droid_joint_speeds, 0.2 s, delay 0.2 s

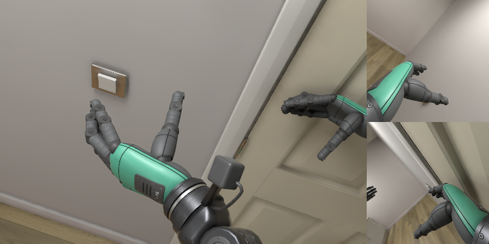R joints 48 28 -27 118 -106 59 -108, 431 51 1317, -24 93 -27, 97 25 3, 96, tips 15 -12 123, 21 106 124, 4 106 125, -13 107 122, -28 104 102. L joints 21 81 34 137 51 -96 137, 396 379 1459, 96 -21 -20, -19 -98 10, 95, tips 38 -1 125, 22 -110 122, 4 -112 125, -13 -109 121, -28 -104 102. Torso joints 363. Camera 85 465 1915, 52 -25 -82, -19 -97 17

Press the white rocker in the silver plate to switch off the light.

[0.00, 0.00, 0.00, 0.00, 0.00, 0.00, 0.00, 0.00, 0.000, 0.000, 0.000, 0.000, 0.000, 0.000, 0.000, 0.000, 0.000, 0.000, 0.000, 0.000, 0.000, 0.000, 0.000, 0.00, 0.00, 0.00, 0.00, 0.00, 0.00, 0.00, 0.67, -0.052, -0.068, -0.044, 0.000, 0.001, 0.005, 0.000, -0.012, -0.013, -0.005, -0.016, -0.016, -0.015, -0.018, -0.019, 0.000]
